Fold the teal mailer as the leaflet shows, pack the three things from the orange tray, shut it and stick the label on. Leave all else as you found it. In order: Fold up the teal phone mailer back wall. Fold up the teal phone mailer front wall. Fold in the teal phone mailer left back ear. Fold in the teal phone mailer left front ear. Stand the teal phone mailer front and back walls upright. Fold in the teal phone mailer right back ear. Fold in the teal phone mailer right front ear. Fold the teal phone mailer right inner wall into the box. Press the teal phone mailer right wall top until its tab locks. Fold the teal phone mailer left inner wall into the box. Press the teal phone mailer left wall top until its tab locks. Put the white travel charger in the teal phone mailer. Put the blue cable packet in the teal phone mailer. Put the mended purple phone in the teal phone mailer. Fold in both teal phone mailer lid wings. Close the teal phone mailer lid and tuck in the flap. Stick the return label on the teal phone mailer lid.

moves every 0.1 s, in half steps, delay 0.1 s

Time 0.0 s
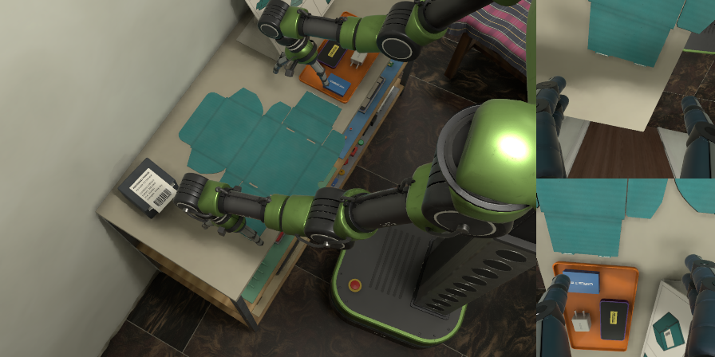C568 R500859466500600500408500538126t500425646i512574647m488574647e556772438 L452859350500600500592500462126t500575645i512426647m488426647e512772331

R503498499 L503498499
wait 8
R500498500501498503500t500501500i500499500m500499500 L501498503501502503500t500499500i500501500m500501500
R496496507500484518500t500503501i500498501m500498501 L496498525505516512500t500497501i500502501m500502501
R492494516497468535500t500510503i500493502m500493502 L492494550508532523500t500490504i500508503m500508503
R493484521497452548500t500504500i500497500m500497500 L498488567507544524500t500495500i500505500m500505500
R496474525500442555500t500508503i500493502m500493502 L513480573506550523500i500503499m500503499
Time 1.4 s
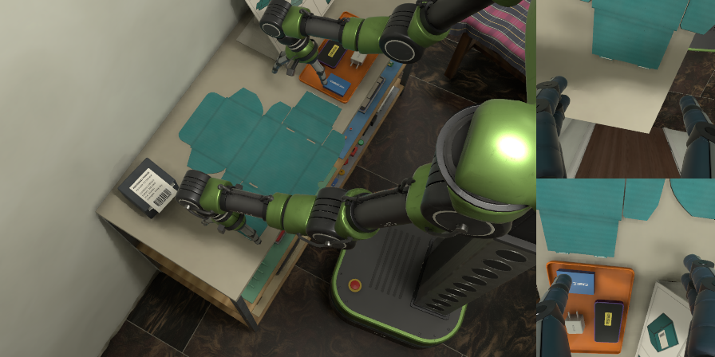C568 R498859468490599499405491529122t500431647i512570648m488570648e562775436 L451859354494600503588507454123t500570648i512430648m488430648e516774332

R505460525505436555500t500498498i500501499m500501499 L526476570505550521500i500501498m500501498
R513450523511432551500t500501499i500498499m500498499 L529474570505552521500t500498499i500502499m500502499
R524440519519430546500t500499497 L530472568505552521500t500497500i500504500m500504500
R530434516523428542500t500505499i500495499m500495499 L529470570505552521500t500496500i500505500m500505500
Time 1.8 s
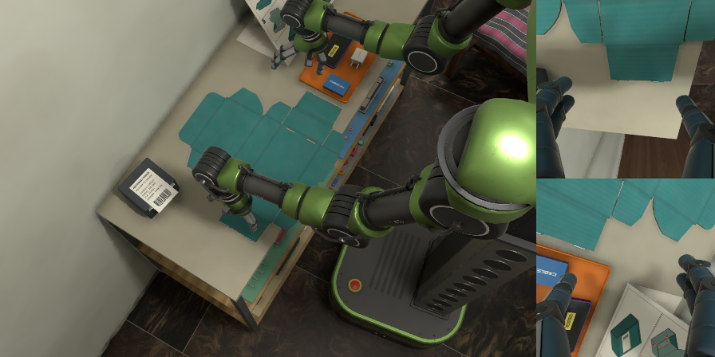C568 R498853471463593492407463496117t500433647i512567648m488567648e577780430 L454855366484598508571518432117t500567646i512434647m488434647e525777333

R528436515528428537500t500503499i500497499m500497499 L531466569505552521500t500496500i500505500m500505500
R520442517531428532500t500504500i500493500m500493500 L534464568505554521500t500493500i500504500m500504500
R513450518535428528500t500504500i500496500m500496500 L538460565504554522500t500497500i500504500m500504500
R509454521538428522500t500505500i500496500m500496500 L541456564504554522500t500494500i500504500m500504500
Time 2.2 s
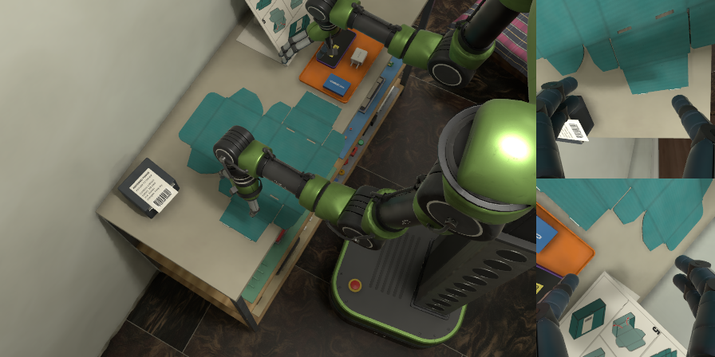C568 R501843474449585488425449457107t500437646i512561647m488561647e589782424 L458850377477596516547526415105t500561646i512439647m488439647e533779332

R508456520543430516500t500505500i500496500m500496500 L545454560502552522500t500497500i500504500m500504500
R506454519547430514500t500505500i500496500m500496500 L546454558502552522500t500493500i500505500m500505500
R506454519553432508500t500505500i500496500m500496500 L542456561502552522500t500497500i500505500m500505500
R507456517554438506500t500505500i500496500m500496500 L537462563502554522500t500493500i500505500m500505500
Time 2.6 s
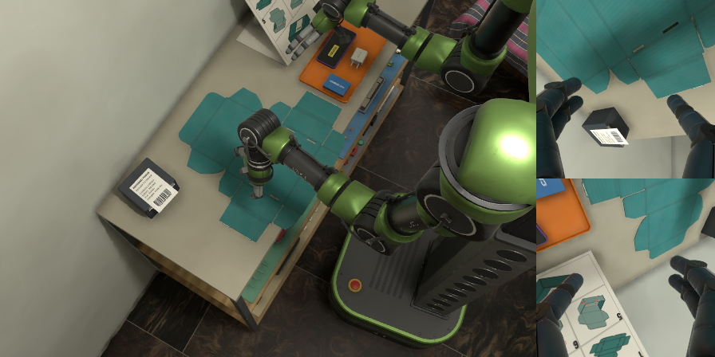C568 R502836477446583486454458422097t500443646i512557647m488557647e594783420 L465843387471593525518531406094t500556646i512444647m488444647e541781329

R505466512541456504500t500504500i500496500m500496500 L531464566501554523500t500497500i500505500m500505500
R503480506524474501500t500503500i500498500m500498500 L528468567499554522500t500493499i500505500m500505500
Rt500511500i500492500m500492500 L527468569499554524500t500497499i500505500m500505500
Rt500501500i500498500m500498500 L527468569497552523500t500493500i500505500m500505500
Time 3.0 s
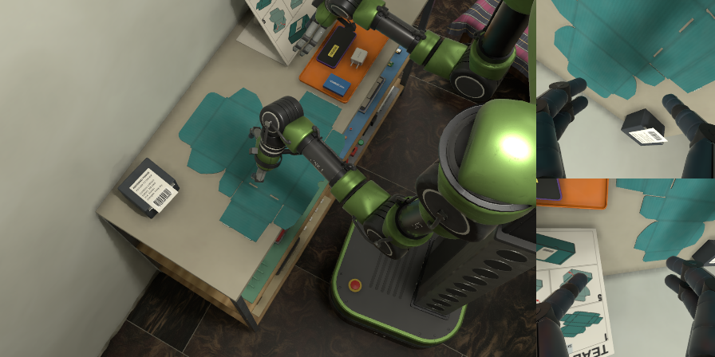C568 R503831480448585491475475406089t500447646i512553647m488553647e597783417 L469838398469589534486531406083t500550646i512450647m488450647e544781329

Rt500506500i500495500m500495500 L528468567497552523500t500495500i500505500m500505500
Rt500496500i500502500m500502500 L525468563498550521500t500495500i500505500m500505500
L521478545498536517500t500496500i500505500m500505500
Rt500496500i500502500m500502500 Lt500496500i500503500m500503500
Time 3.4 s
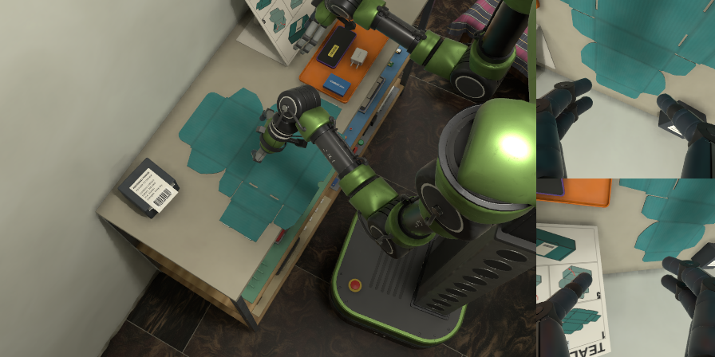C568 R503831480448585491476476406081t500451646i512549647m488549647e598783417 L473833408469586540457526413072t500544645i512455647m488455647e546782329

Lt500488499i500509500m500509500
L502496501502504501500t500496500i500503500m500503500
L500498500t500502500i500501500m500501500
hold
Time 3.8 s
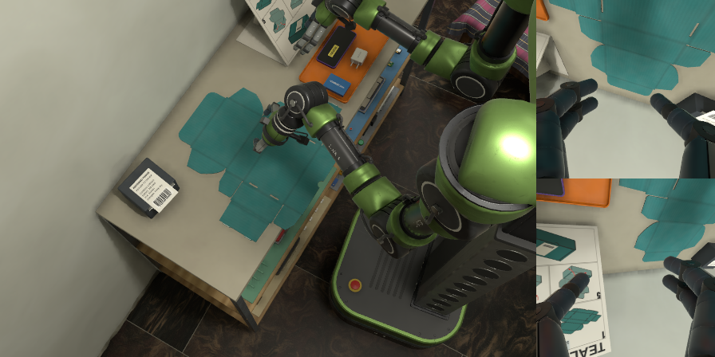C568 R503831480448585491476476406085t500449646i512551647m488551647e598783417 L474832411469585542451524416058t500537645i512461647m488461647e546782329

Li500498500m500498500
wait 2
R502498496 L502498496
R503498495
hold
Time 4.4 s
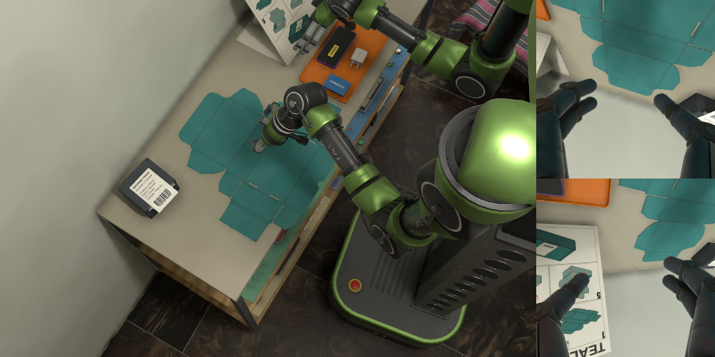C568 R503831480448585491476476406085t500448646i512551647m488551647e598783417 L474832411469585543451524416065t500542645i512459647m488459647e546782329

L502498496
hold
hold
B501503499
B502512494
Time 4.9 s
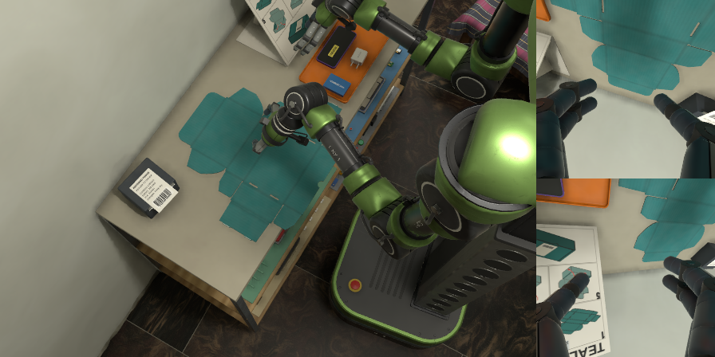C568 R503831479448585491476476406085t500448646i512551647m488551647e598783417 L474832410469585543451524416065t500542645i512459647m488459647e546782328

R501498498 B505526488
B508539482
B510550478
B512559474
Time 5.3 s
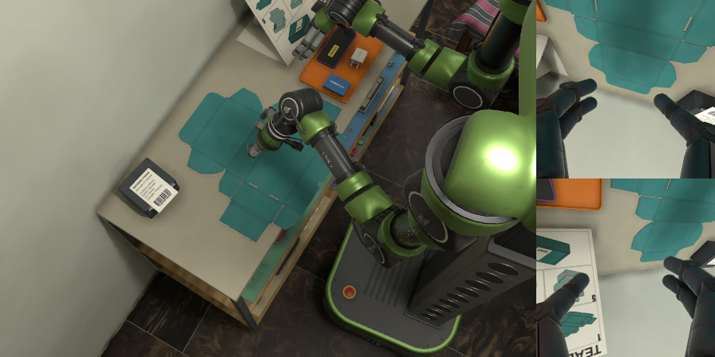C568 R501831472447585494471475407085t500448646i512551647m488551647e592783405 L469832404471585544447524418065t500542645i512459647m488459647e537782318

B513564471
B514565470
B513562471
B512556474
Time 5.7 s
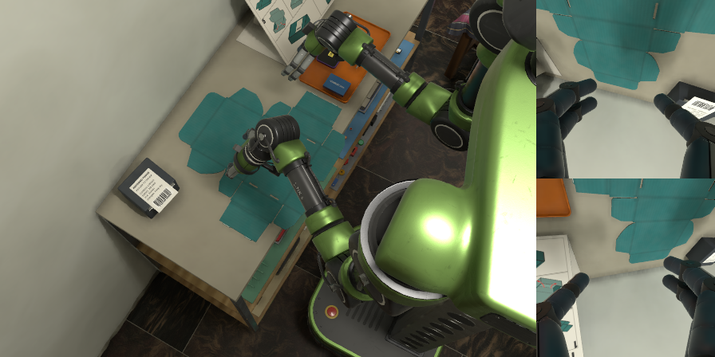C568 R494831456447585498464476410085t500448646i512551647m488551647e580783383 L456832391475585546441525423065t500542645i512459647m488459647e518782301

B509548478
B507537483
B504524489
B502511495
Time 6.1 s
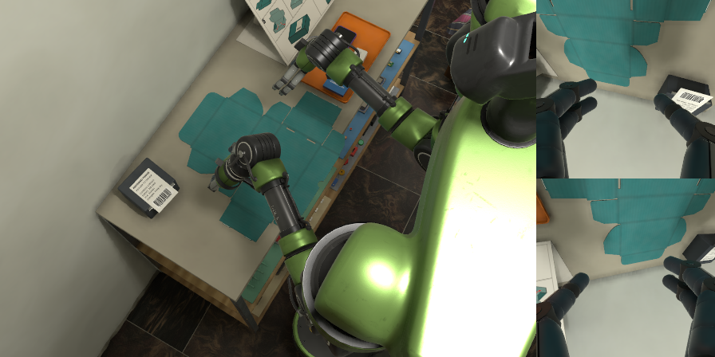C568 R490831447448585501459476412085t500448646i512551647m488551647e573783370 L449832384478585548437525426065t500542645i512459647m488459647e506782292

hold
hold
hold
hold
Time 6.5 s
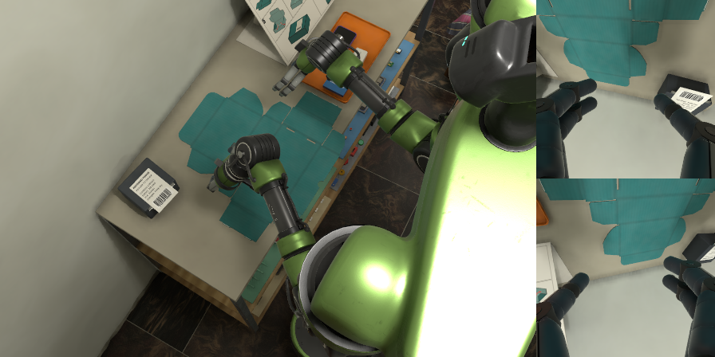C568 R491831448447585501459475412085t500448646i512551647m488551647e572783369 L450832386477585547437524426065t500542645i512459647m488459647e505782291

hold
hold
hold
L503498499
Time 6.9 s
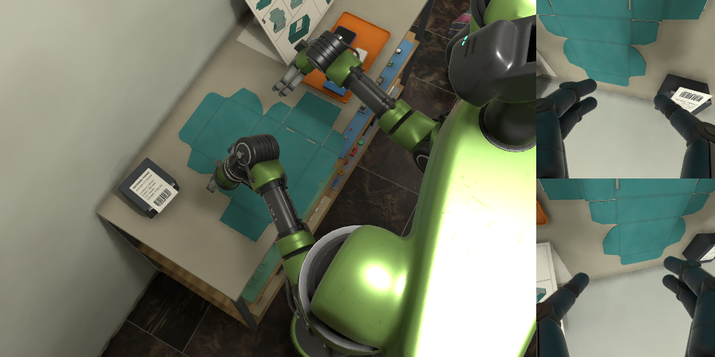C568 R490831447447585501459476412085t500448646i512551647m488551647e572783369 L449832385478585548437525427065t500542645i512459647m488459647e505782291

hold
hold
hold
hold
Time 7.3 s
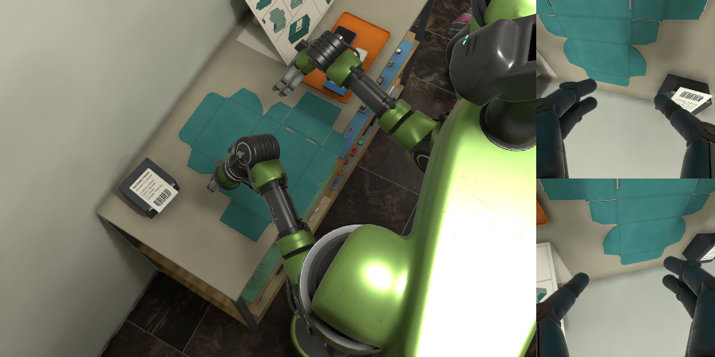C568 R490831448447585501459476412085t500448646i512551647m488551647e572783369 L449832385477585548437524426065t500542645i512459647m488459647e505782291

hold
R501502498 L501502498
R501514498e499516502 L501514498e499516502
R501532498e499534502 L501532498e499534502
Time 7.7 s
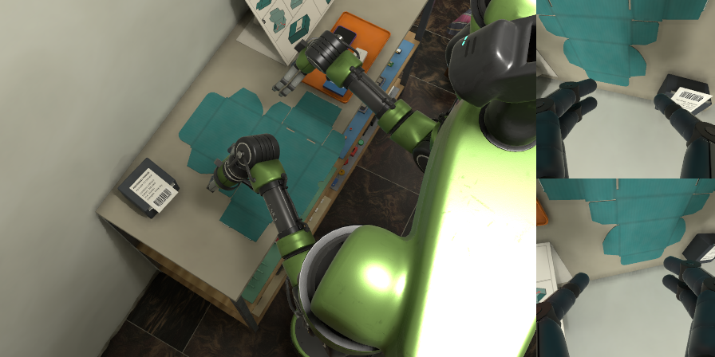C568 R490832448447585501459476412085t500448646i512551647m488551647e572783369 L449832385477585548437524427065t500542645i512459647m488459647e505782291

R501550498e500550500 L501552498e500550500
R501564498e500556500 L501566498e500556500
R501566498e500558500 L501568498e500558500
R501564498e500558500 L501564498e500558500
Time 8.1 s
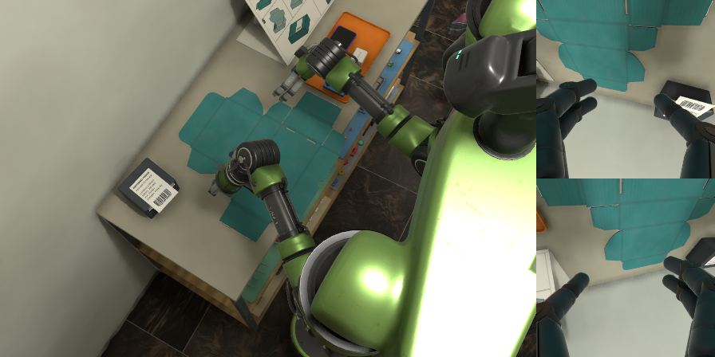C568 R490841448447585501459476412085t500448646i512551647m488551647e572791369 L449842385477585548437524426065t500542645i512459647m488459647e505790291

R501558498e500558500 L501558498e500558500
R502556496e500558500 L502556496e500558500
R502554496e500558500 L502554496e500558500
R501546498e499558502 L501546498e500558500
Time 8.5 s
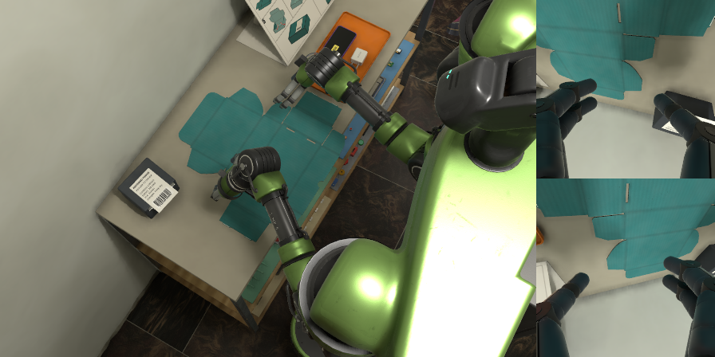C568 R490850448447585501459476412085t500448646i512551647m488551647e572800369 L449851385477585548437524426065t500542645i512459647m488459647e505799291

R501530498e499546502 L501530498e499546502
hold
R501504498
hold
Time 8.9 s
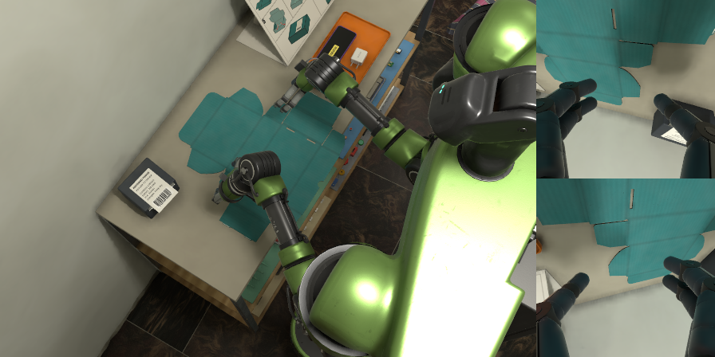C568 R490854448447585501459476412085t500448646i512551647m488551647e572806369 L449855385477585548437524426065t500542645i512459647m488459647e505805291

hold
R500540500 L500540500
R498578504 L499578502
R498604504 L499604502500498500500
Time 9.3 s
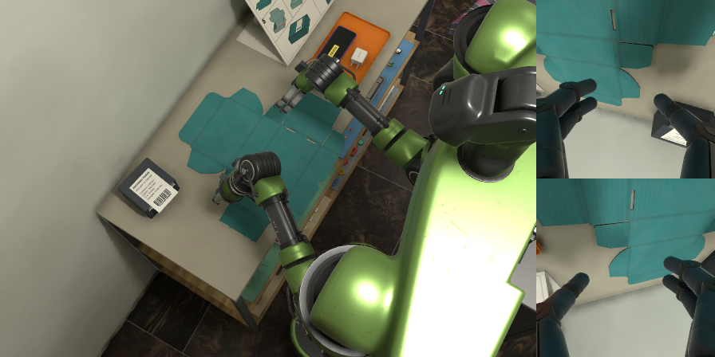C568 R490859448447585501459476412085t500448646i512551647m488551647e572806369 L449859385477585548437524426065t500542645i512459647m488459647e505805292

R498604504 L499604502
R500588500 L502588501
R501568498 L504570497
R504548497 L504548497
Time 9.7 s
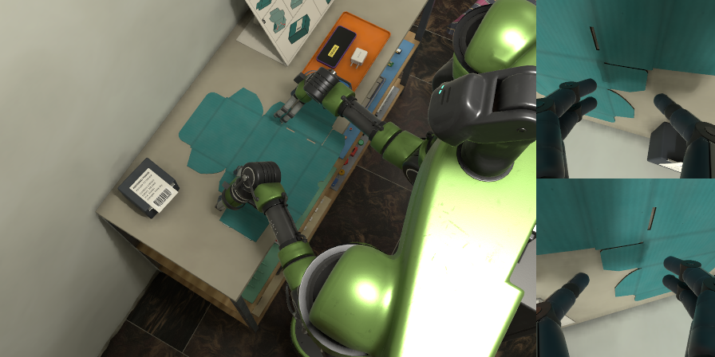C568 R490874449447585501459475412085t500448646i512551647m488551647e571806371 L449874386477585547437524426065t500542645i512459647m488459647e504804294

R504532497 L502532496
L501518498
R501508498
Rt500499500
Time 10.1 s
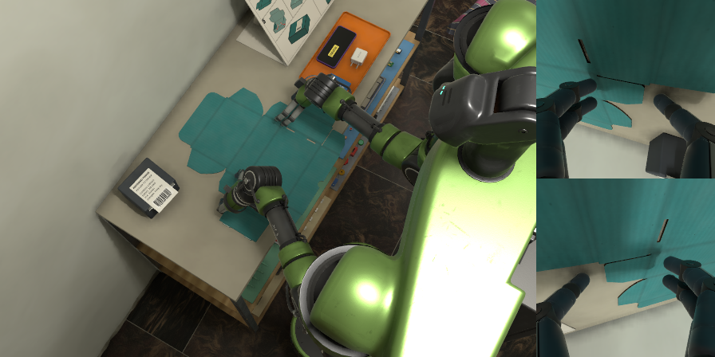C568 R490877449447585502459476412085t500449646i512551647m488551647e570806371 L449878386477585547437524426065t500541645i512459647m488459647e504804295

hold
Rt500498500 Lt500502501
hold
R503506495 L505506496
R519504485 L518506487
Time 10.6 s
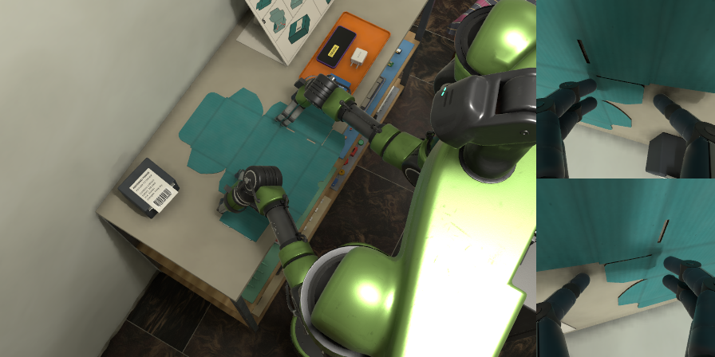C568 R490877449447585502459477412084t500449645i512551647m488551647e570806371 L449878386476585547437524426065t500541646i512459647m488459647e504804295

R534504475t500497500 L535504476
R540504471 L540504471t500502500
R535504476 L535504476t500503500
R523504483 L522504484
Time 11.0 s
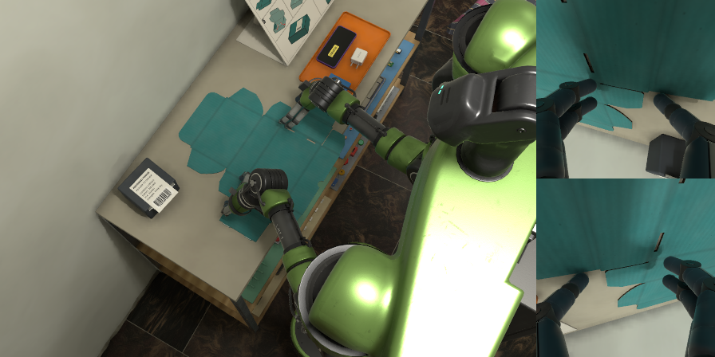C568 R494877446447585502459477412086t500448645i512551647m488551647e574806367 L454877383476585547437523426065t500542646i512459647m488459647e506805291

R512502490
R505494496 L503496495
R500484491496500500500 L495486497504502497500t500501500i500501500m500501500
R505466457490496506500 L468472501517508489500t500499500
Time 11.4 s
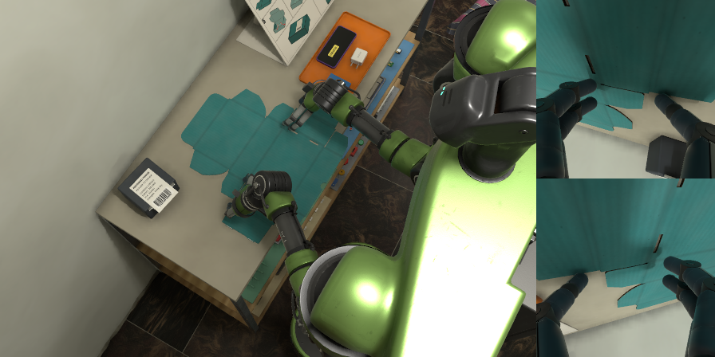C568 R495877445447585501459476412087t500447646i512551647m488551647e575806366 L455877382477585547437524426067t500543646i512459647m488459647e507805290

R512450414485492510500 L440456507535516480500t500500499
R525454375485492510500t500501500 L417448508550522474500t500496500i500503500m500503500
R538468355489494508500 L405446508558524472500t500498500i500501500m500501500
R548484349494496503500 L408456512562524472500t500495500i500504500m500504500
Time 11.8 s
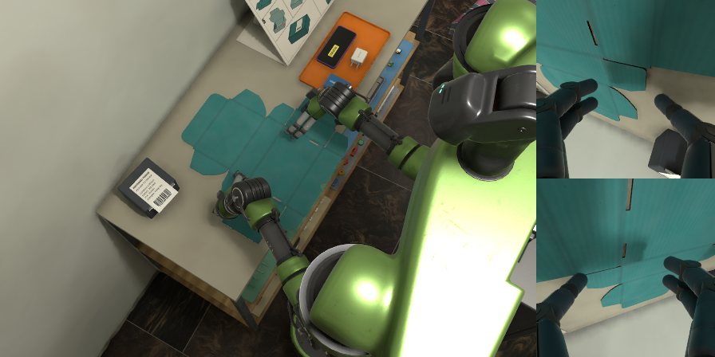C568 R498870429444582494463469412087t500447645i512551647m488551647e584804358 L445871384493575566435546440062t500541645i512461647m488461647e506805286

R554496347t500501500 L415470516562526472500t500499500i500501500m500501500
R558500348 L427492522562526472500
R556504351 L437508525562526472500t500500501
R551506371 L448520525561524471500t500499500
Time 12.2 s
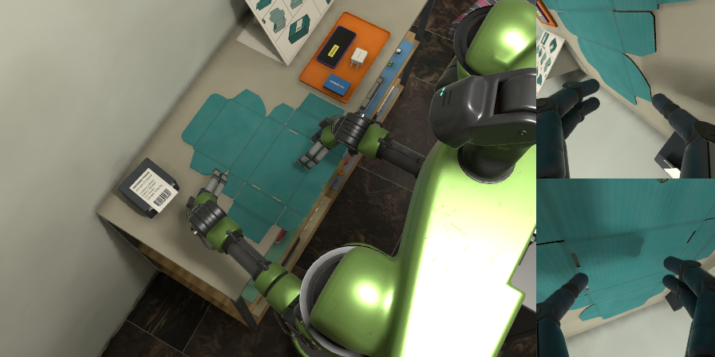C568 R506870405444582493464468413086t500448645i512551647m488551647e604798351 L433868388514549586438572470060t500539645i512462647m488462647e498804290

R544510392 L454524523557522474500t500499500
R535518417 L464520517544516480500
R528524434 L476510510527508487500
R518528453 L489504503
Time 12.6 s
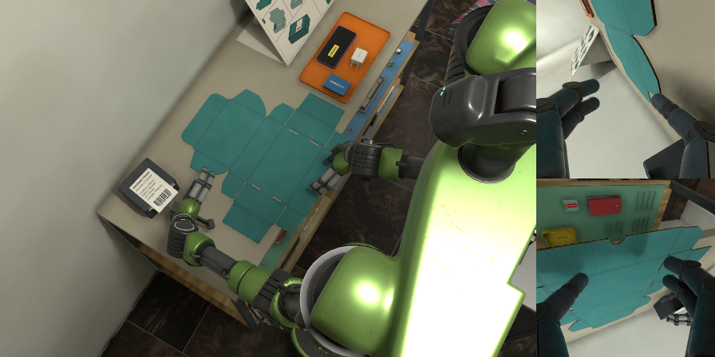C568 R512872391443582493464468412086t500448645i512551647m488551647e617793359 L427870392528522593446584496059t500538645i512462647m488462647e482799298

R513526471
R507522486 L503498499502500501500
R504520493
R502516496
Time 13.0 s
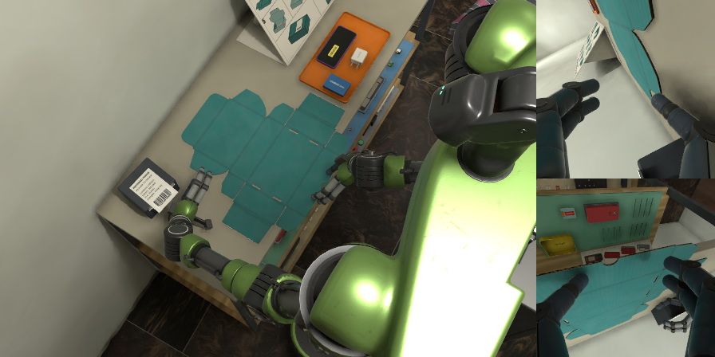C568 R514876387443582493465467412086t500448645i512551647m488551647e618792363 L427870392528520594447584498059t500538645i512462647m488462647e481799298

R501514498
R501510498
hold
hold
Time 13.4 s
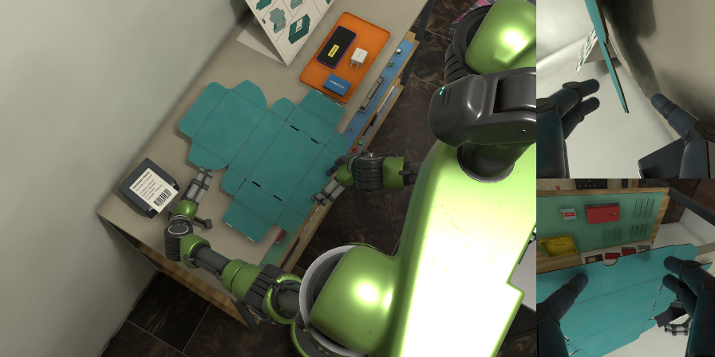C568 R514877387443582493464468412086t500448645i512551647m488551647e618793364 L426870392528520594446584498059t500538645i512462647m488462647e481799298

Rt500501500
hold
hold
L522500527
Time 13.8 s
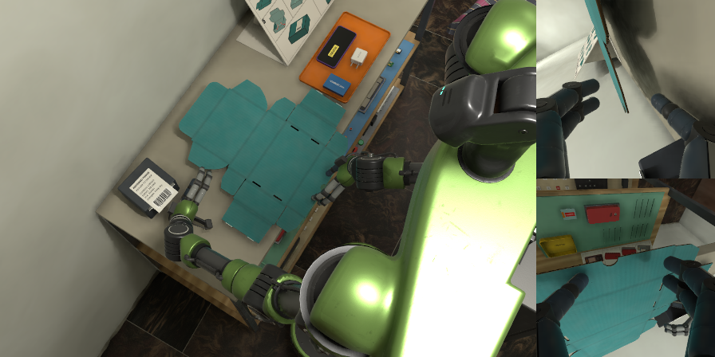C568 R514877387443582493464468412086t500448645i512551647m488551647e618793364 L427870392528520594446584498059t500538645i512462647m488462647e481799298

L539498555500502500500
L554498574
L553498576
Rt500501501 L552498573
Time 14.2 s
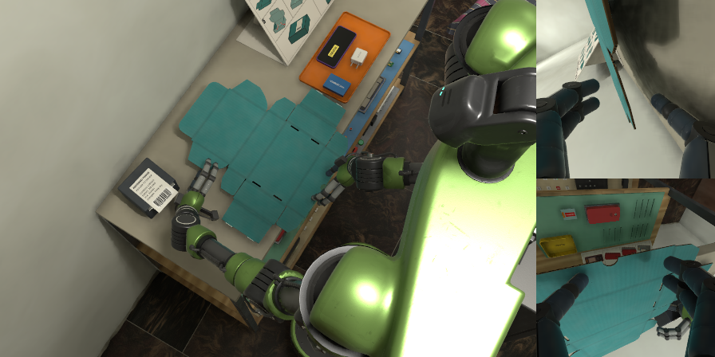C568 R514877387443582493464468412086t500448645i512551647m488551647e618793364 L433870401529520594446584498059t500538645i512462647m488462647e482798302

R501500498 L548498568
R501488494 L536498548
R498476495499500502500
R489470503501494507500 L509498509
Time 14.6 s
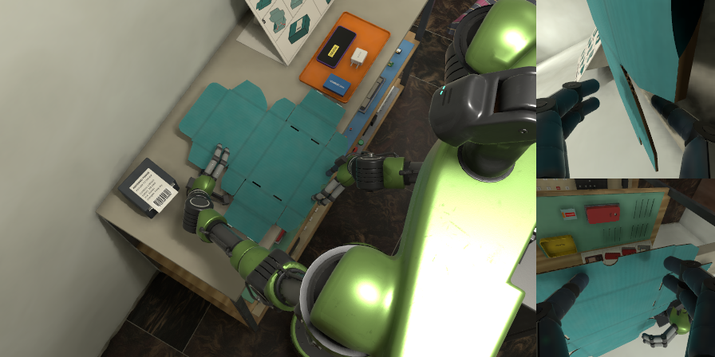C568 R514876387443582493464468412086t500448646i512551647m488551647e618792364 L439870410529520594446584498059t500539645i512462647m488462647e483797306

R474472520503488515500
R457480543507478526500
R445488561510472532500t500499500
R447496567512472533500
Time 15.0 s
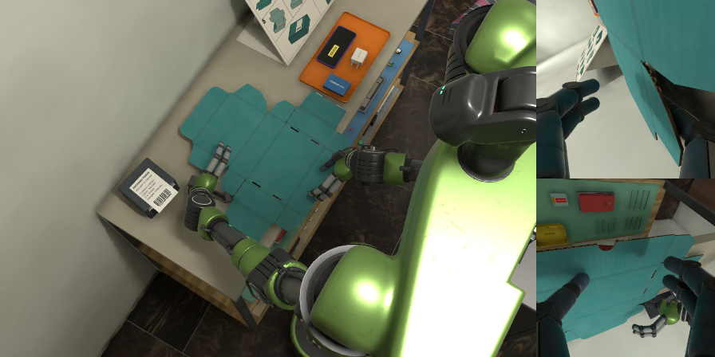C568 R508873391436576488476466409085t500449646i512551647m488551647e615793355 L439870410529520594446584498059t500539645i512462647m488462647e483797307

R455504560512478529500t500499499
R470514543509486521500
R487522525
R497528510
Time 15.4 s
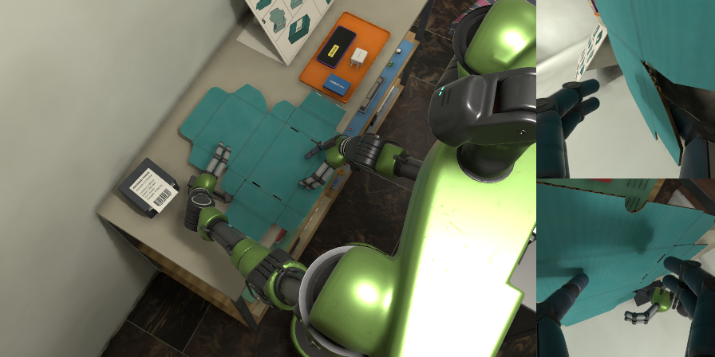C568 R502874399428568485490468406086t500448645i512551647m488551647e606796347 L439870410529520594447584498059t500539645i512462647m488462647e483797307

R502530501
R503524499
hold
Rt500496501
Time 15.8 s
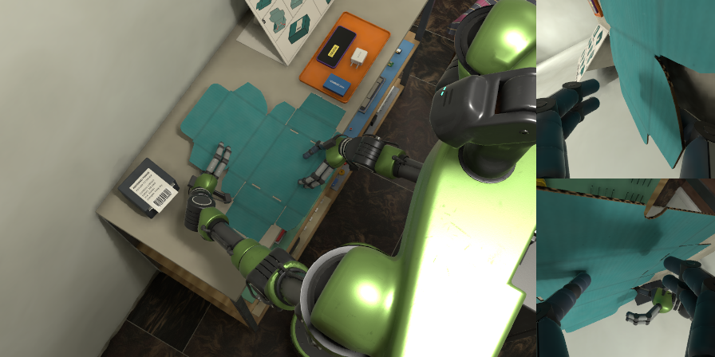C568 R502876400427567486491471405082t500452645i512551647m488551647e605796347 L439870410529520594447584499060t500540646i512462647m488462647e483797307

Rt500495501
Rt500493501
Lt500498500
Rt500491500
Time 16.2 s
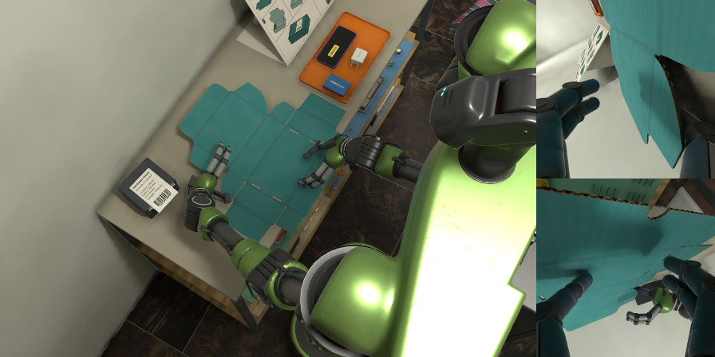C568 R502876400427567487491471405081t500453646i512551647m488551647e605796347 L439870410529520594447585499060t500540646i512462647m488462647e483797307

R501516494t500490500 L497492501499504502500
Rt500489500 L496482500500508504500t500497500
R501518494 L499468497499512506500
Rt500488499 L508456493500516509500
R499520493t500487499 L517444489494522511500
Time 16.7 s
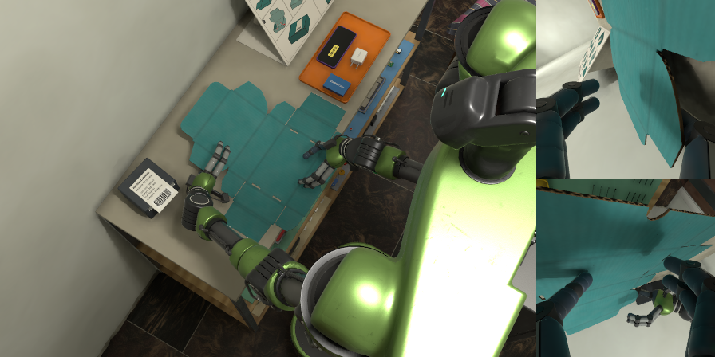C568 R502876400427567487491472405081t500452646i512551647m488551647e605796347 L439867410532521592445583501060t500540646i512462647m488462647e483797305

Rt500486499 L527432483489528512500t500497500
Rt500485499 L538426475485532515500
Rt500485498 L549424467486534518500t500497499i500499500m500499500
Rt500484498 L565430458488536523500
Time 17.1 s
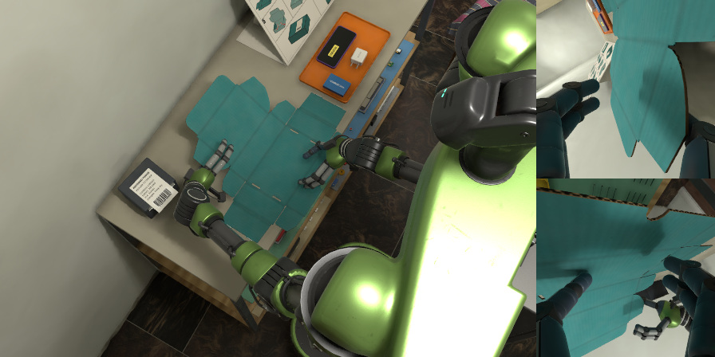C568 R502876400427567488491472404082t500452646i512551647m488551647e605796348 L444857407543528586440580504060t500540646i512462647m488462647e488800300

Rt500483498 L578436451490538531500t500498499i500498500m500498500
Rt500483498 L589450443493538539500
Rt500482498 L598464439495536547500t500501500i500497500m500497500
L604482435497532553500
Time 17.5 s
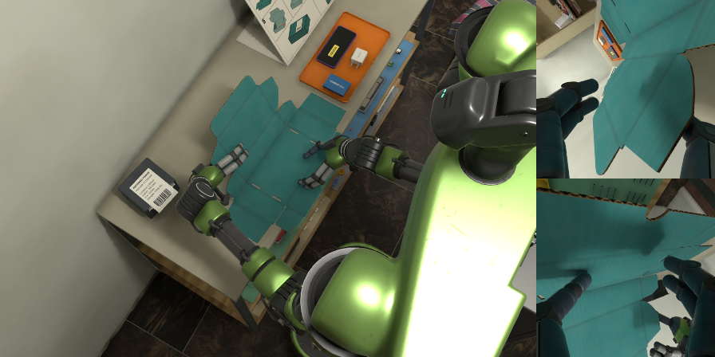C568 R502876400427567488491472404082t500451646i512551647m488551647e605796348 L456848399553541574428569513062t500540645i512461647m488461647e499804291

Rt500481497 L607498435499528558500t500502500i500497500m500497500
L604516435503522558500
Rt500480497 L601528438507516556500t500501500i500498500m500498500
Rt500480497 L588538445512512550500
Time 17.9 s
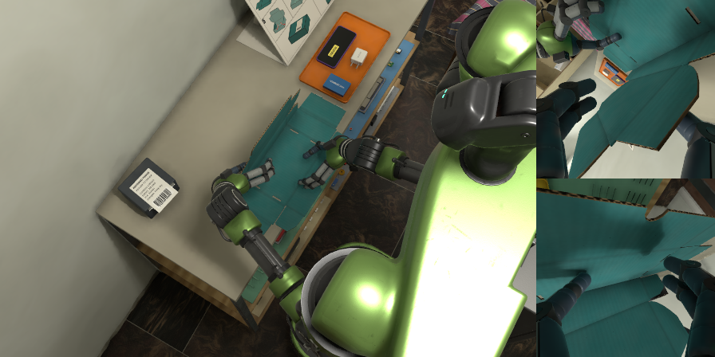C568 R502876400427567487491472404083t500450645i512551647m488551647e605796348 L472848388548558566413544524068t500544645i512458647m488458647e512806275

Rt500480497 L576544450518508543500t500501501i500498500m500498500
Rt500480497 L560546459518506534500i500499500m500499500
Rt500479497 L548544469517506527500
L530532482513504518500t500498500
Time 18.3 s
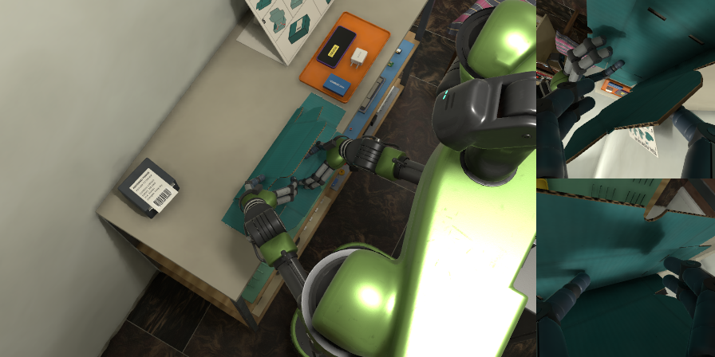C568 R502876400427567487491472404084t500450645i512551647m488551647e605796348 L483855380536562569407520531072t500546646i512457647m488457647e520804260

R501520498 L518520491
Rt500479497 L501502503501500498500t500497500
L485488515494498490500t500499500i500501500m500501500
L460466533485496476500t500495500i500504500m500504500
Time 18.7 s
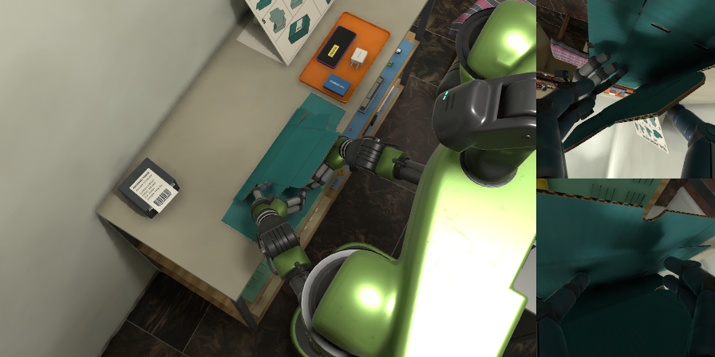C568 R502876400427567487491472404085t500449646i512551647m488551647e605796348 L486857378534561571407514533072t500546646i512457647m488457647e521803258

Rt500479496 L436450548479494464500t500490499i500509499m500509499
L413444562479492450500t500482497i500515498m500515498
L397450570482490441500t500483497i500513498m500513498
L388464574489484435500t500503501i500496501m500496501
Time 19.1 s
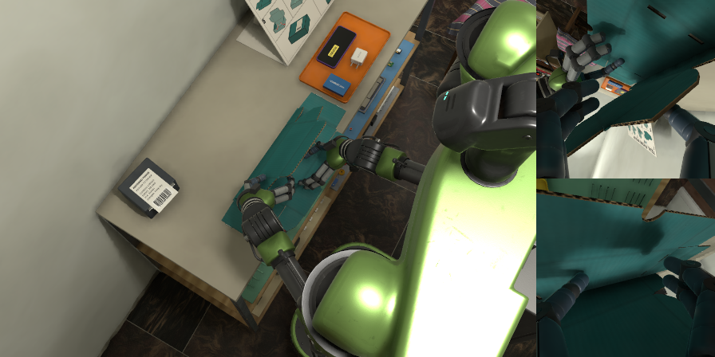C568 R502876400426567487491472404086t500448646i512551647m488551647e605796348 L477851385543560567410535527049t500534644i512467645m488467645e514806274

L385478575493480435500i500493502m500493502
L390498571498474440500t500513502i500492501m500492501
R502518496 L400512565501470446500
R499510497 L414524556502470458500t500501500i500499500m500499500
